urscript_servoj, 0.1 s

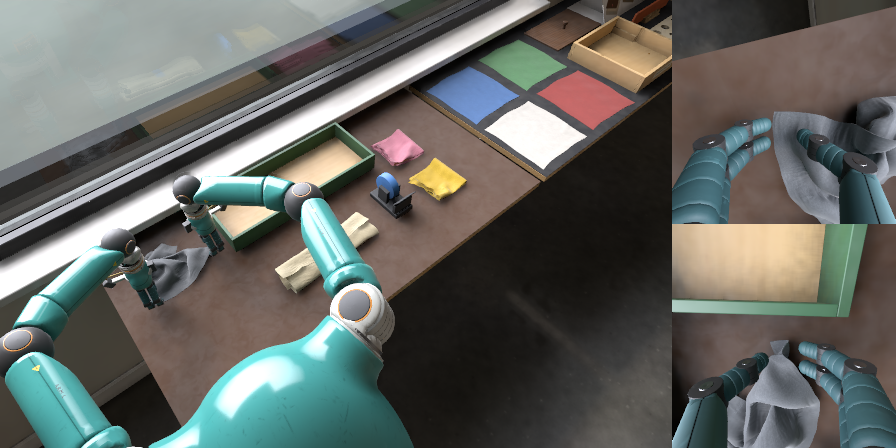R joints 107 44 -74 66 -91 86 40, 631 -132 40, 0 1 -100, -100 -8 0, 33, tips 0 -26 146, 12 24 147, -12 24 147. L joints 116 40 -91 73 -80 76 42, 588 64 30, -2 0 -100, 97 -25 -2, 28, tips 0 23 145, 12 -22 146, -12 -22 146. Torso joints 376. Base. Camera -193 33 1119, 48 -36 -80, -62 -78 -2
servoj([1.8633, 0.7696, -1.3002, 1.1480, -1.5907, 1.4932, 0.7027]) # right
rq_move(189) # right
set_thumb([0.000, -0.026, 0.146]) # right
set_index([0.012, 0.024, 0.147]) # right
set_middle([-0.012, 0.024, 0.147]) # right
servoj([2.0247, 0.7060, -1.5896, 1.2740, -1.3987, 1.3340, 0.7267]) # left
rq_move(199) # left
set_thumb([0.000, 0.023, 0.145]) # left
set_index([0.012, -0.022, 0.146]) # left
set_middle([-0.012, -0.022, 0.146]) # left
set_torso([0.376])
set_base([0.000, 0.000, 0.0000])

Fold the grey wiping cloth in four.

servoj([1.8499, 0.7599, -1.3048, 1.1346, -1.5997, 1.4763, 0.6966]) # right
set_thumb([0.000, -0.025, 0.146]) # right
servoj([2.0125, 0.6978, -1.5931, 1.2663, -1.4075, 1.3209, 0.7266]) # left
rq_move(200) # left
set_thumb([0.000, 0.022, 0.145]) # left
set_middle([-0.012, -0.021, 0.146]) # left
set_base([0.000, 0.000, -0.0001])
